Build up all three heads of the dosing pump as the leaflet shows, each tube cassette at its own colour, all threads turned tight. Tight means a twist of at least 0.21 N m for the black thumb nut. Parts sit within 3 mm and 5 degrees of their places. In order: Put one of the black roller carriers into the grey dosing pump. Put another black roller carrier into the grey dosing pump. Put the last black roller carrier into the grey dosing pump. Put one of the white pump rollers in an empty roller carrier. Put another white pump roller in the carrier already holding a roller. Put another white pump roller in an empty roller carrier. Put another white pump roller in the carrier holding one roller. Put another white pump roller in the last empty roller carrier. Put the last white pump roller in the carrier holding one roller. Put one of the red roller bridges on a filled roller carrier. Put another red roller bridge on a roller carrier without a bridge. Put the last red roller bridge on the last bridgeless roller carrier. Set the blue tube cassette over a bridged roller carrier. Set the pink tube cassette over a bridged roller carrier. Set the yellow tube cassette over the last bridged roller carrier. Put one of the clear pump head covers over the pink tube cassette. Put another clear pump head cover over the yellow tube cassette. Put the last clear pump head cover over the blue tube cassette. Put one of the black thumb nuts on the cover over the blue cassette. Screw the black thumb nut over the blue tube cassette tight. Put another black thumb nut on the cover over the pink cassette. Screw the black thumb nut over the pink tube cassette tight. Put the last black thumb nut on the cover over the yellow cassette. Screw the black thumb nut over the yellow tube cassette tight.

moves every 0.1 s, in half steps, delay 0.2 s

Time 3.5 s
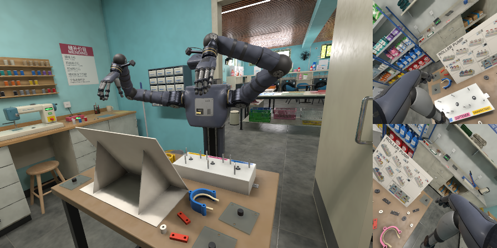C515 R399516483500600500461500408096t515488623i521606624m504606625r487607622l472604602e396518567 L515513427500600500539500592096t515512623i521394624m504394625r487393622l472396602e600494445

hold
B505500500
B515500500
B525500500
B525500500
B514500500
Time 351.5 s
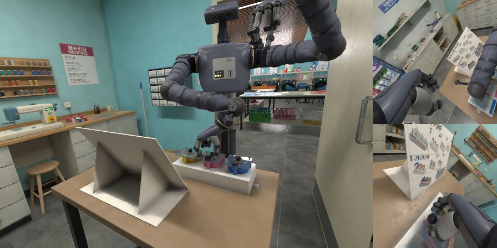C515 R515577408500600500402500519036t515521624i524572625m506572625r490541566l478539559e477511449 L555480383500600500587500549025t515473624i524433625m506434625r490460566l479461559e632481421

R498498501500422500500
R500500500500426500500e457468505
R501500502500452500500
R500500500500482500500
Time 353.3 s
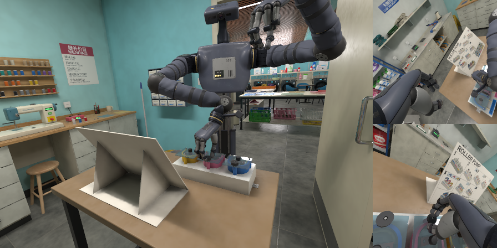C515 R515577408500600500414500449019t515529624i524563625m506564625r490541564l479539558e466503450 L555480383500600500587500549025t515473624i524433625m506434625r490460566l479461559e632481421

R500500500500530500500i497484495r500500497l501501497
R500498500500560500500t502526491i497486496m499488495
R500500500500576500500t503522492i497488496m499489495r500500497e545530494
R501500502500576500500t506524492m499488495r500501497l500500498
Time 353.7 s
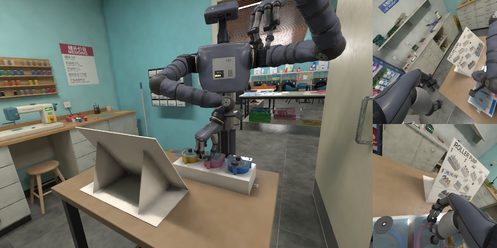C515 R515577408500600500405500469018t512529623i524562625m507563625r490541561l479540555e470506449 L555480383500600500587500549025t515473624i524433625m506434625r490460566l479461559e632481421

R500500504500550500500t511527490i497487495m499486494l500500498
R499500507502520499500t515530488i497486494m499483492r500501497
Rt517531487i497485494l500501499
Rr500501498l500501499
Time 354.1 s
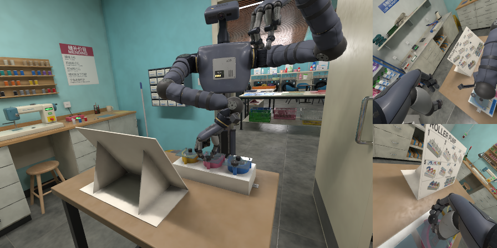C515 R515577408500600500400500505016t507530623i525561625m507563624r490541558l479540552e476510449 L555480383500600500587500549025t515473624i524433625m506434625r490460566l479461559e632481421

R501498502500504500500t516531487i496484494
R501498502500528500500
R501500502500554500500t517531486m497484492r500501499l500501499e526512497
R501500502500546500500
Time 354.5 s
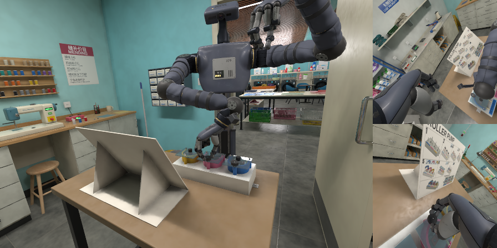C515 R515577408500600500402500519016t507531623i524561625m508563624r490542557l478541551e477511449 L555480383500600500587500549025t515473624i524433625m506434625r490460566l479461559e632481421

Rt520531486
R500498500t522530487i496483493m500485494
hold
Ri496481492m500487494
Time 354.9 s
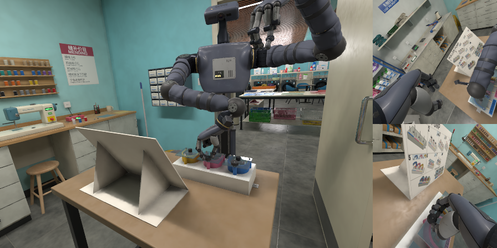C515 R515578409499600500405500532014t507532622i525561625m505561624r490543556l478542551e480512448 L555480383500600500587500549025t515473624i524433625m506434625r490460566l479461559e632481421

Rt521531486
Rt516526491i496484494m499490495
Rt507510498i497494498m501497499
Rt499499500i499500500m501502501
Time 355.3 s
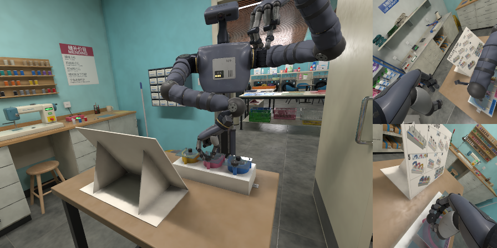C515 R515577409500600500405500532013t508532623i526562625m505559623r490543556l478542551e480512448 L555480383500600500587500549025t515473624i524433625m506434625r490460566l479461559e632481421

Rt500497500i499502500m501504501
R498500496500502500500t501496500i499503500m501504500
Rt502496500i499504500m501505500
Rt505492501i500508500m501509501r500499502l500499501
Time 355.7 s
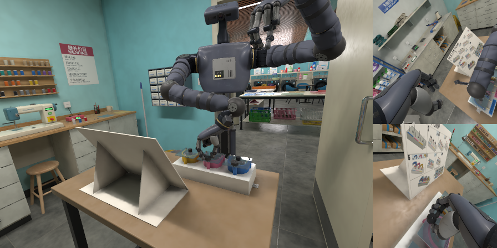C515 R515577409500600500405500533019t506529623i525565626m506562624r490543556l478542551e480512448 L555480383500600500587500549025t515473624i524433625m506434625r490460566l479461559e632481421

Rt507492502i499506500m500510501r500498506l501498505
Rt506495502m500506501r500499505l500498504
Rt504499501m500501500r500499503l501499506
R501498502r500498503l500499504
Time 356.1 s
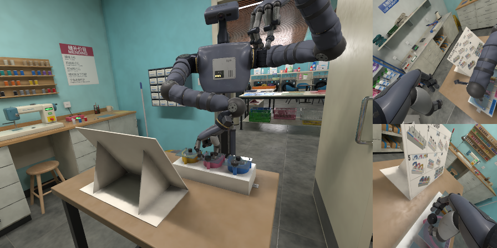C515 R515577408500600500406500533036t513521624i524571626m506573625r490541561l479540554e480512448 L555480383500600500587500549025t515473624i524433625m506434625r490460566l479461559e632481421

R501496502r500498503l501499504
R500492500t500499500i500502500m500502500r500499503l500500502
R499482498500498500500m500502500e493480495
R498468501500494500500r500500502e489464488
